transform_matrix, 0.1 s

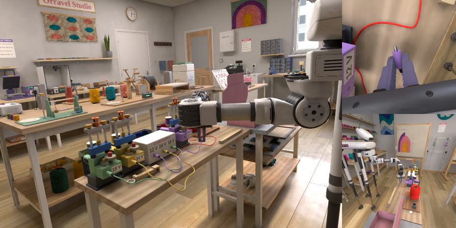R 688 -272 52, 2 -6 -100, -97 -23 -1, 12. Camera 288 826 445, 45 -87 -21, -89 -45 -7
matrix: 0.232 -0.973 0.021 0.688 -0.971 -0.233 -0.060 -0.272 0.063 -0.007 -0.998 0.052; gripper: 0.012

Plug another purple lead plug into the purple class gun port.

matrix: 0.397 -0.917 0.031 0.694 -0.915 -0.399 -0.055 -0.263 0.063 -0.006 -0.998 0.058; gripper: 0.000
